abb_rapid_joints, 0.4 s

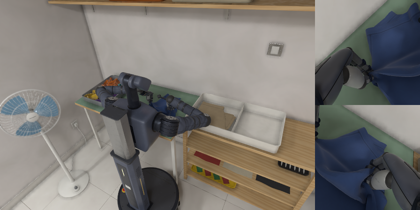R joints 63 22 -78 106 36 -72 78, 511 59 797, -5 27 -96, 98 19 0, 0, tips 15 47 123, 22 62 126, 4 51 124, -13 50 122, -28 53 109. L joints 69 64 -80 123 44 -68 64, 510 243 818, 2 0 -100, -100 2 -2, 0, tips 15 -36 124, 21 -50 126, 5 -48 125, -13 -47 122, -27 -49 109. Torso joints 583. Base. Camera -640 -687 1880, 64 48 -60, 54 -84 -9
T_ROB_R: MoveAbsJ [63.4,21.6,-78.3,106.5,35.6,-72.2,78.1], vmax, fine, tool0;
T_ROB_R: g_MoveTo 0.0;
T_ROB_R: Set_thumb [14.7,46.8,123.0];
T_ROB_R: Set_index [22.0,61.7,126.0];
T_ROB_R: Set_middle [3.8,50.8,124.3];
T_ROB_R: Set_ring [-12.9,50.3,121.8];
T_ROB_R: Set_little [-28.0,52.9,108.9];
T_ROB_L: MoveAbsJ [69.0,64.2,-79.9,122.9,43.8,-68.1,64.4], vmax, fine, tool0;
T_ROB_L: g_MoveTo 0.0;
T_ROB_L: Set_thumb [14.8,-35.6,124.1];
T_ROB_L: Set_index [21.4,-50.2,125.6];
T_ROB_L: Set_middle [4.6,-48.1,125.3];
T_ROB_L: Set_ring [-12.7,-47.1,121.9];
T_ROB_L: Set_little [-27.1,-49.0,109.5];
Set_torso [582.6];
Set_base [0.0,0.0,0.0];

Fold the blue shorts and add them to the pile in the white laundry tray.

T_ROB_R: MoveAbsJ [63.5,21.8,-78.2,106.9,35.7,-72.5,78.1], vmax, fine, tool0;
T_ROB_R: g_MoveTo 9.8;
T_ROB_R: Set_thumb [14.8,29.9,123.9];
T_ROB_R: Set_index [21.0,68.7,125.0];
T_ROB_R: Set_middle [3.8,62.8,125.3];
T_ROB_R: Set_ring [-12.9,68.5,122.8];
T_ROB_R: Set_little [-29.0,67.9,110.8];
T_ROB_L: MoveAbsJ [69.0,64.3,-79.9,123.0,43.8,-68.1,64.4], vmax, fine, tool0;
T_ROB_L: Set_thumb [17.2,-55.7,116.7];
T_ROB_L: Set_index [19.5,-35.7,119.7];
T_ROB_L: Set_middle [4.8,-43.2,122.7];
T_ROB_L: Set_ring [-12.7,-47.7,121.9];
T_ROB_L: Set_little [-27.0,-49.0,109.5];
